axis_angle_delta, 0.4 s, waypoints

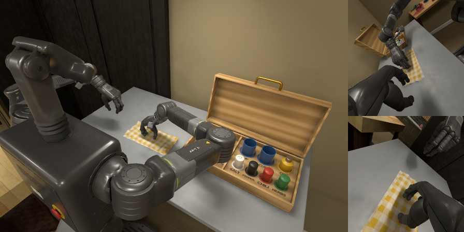R 423 70 15, 0 0 -100, 0 100 0, 42, tips 15 18 124, 24 75 125, 7 75 125, -10 40 66, -21 39 60. L 389 267 127, 0 0 -100, -21 98 0, 36, tips 15 -21 124, 24 -72 125, 7 -72 125, -10 -40 66, -21 -39 60. Base. Camera -138 -441 724, 66 43 -62, 53 -85 -1

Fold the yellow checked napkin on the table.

right position: 0.0 0.0 -0.1; rotation: -0.96 0.25 -0.09 0.1; gripper: 2.9; thumb: 0.0 0.7 0.0; index: 0.0 -0.9 0.0; middle: 0.0 -0.7 0.0; ring: 0.0 0.0 0.0; little: 0.0 0.0 -0.1
left gripper: 3.6; thumb: 0.0 0.0 0.0; index: 0.0 0.0 0.0; middle: 0.0 0.1 0.1; ring: 0.0 0.0 0.0; little: 0.0 0.0 -0.1
base: 0.0 0.0 0.0
